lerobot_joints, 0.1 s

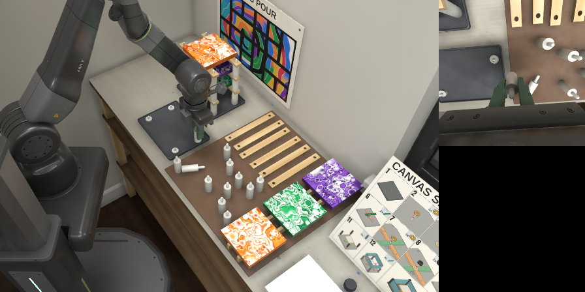R joints 56 46 101 0 33 -1, 247 -393 899, 0 0 -100, -81 -59 0, 21. Torso joints 538. Base. Camera -627 -461 1919, 63 0 -78, 0 -100 0
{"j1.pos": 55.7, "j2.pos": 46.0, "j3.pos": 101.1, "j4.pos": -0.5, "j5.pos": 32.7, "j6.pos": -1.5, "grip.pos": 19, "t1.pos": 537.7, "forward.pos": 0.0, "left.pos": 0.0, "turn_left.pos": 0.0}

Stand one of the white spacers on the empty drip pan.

{"j1.pos": 49.6, "j2.pos": 44.4, "j3.pos": 100.9, "j4.pos": -0.2, "j5.pos": 34.7, "j6.pos": 4.3, "grip.pos": 0, "t1.pos": 537.7, "forward.pos": -0.3, "left.pos": 0.1, "turn_left.pos": 0.0}
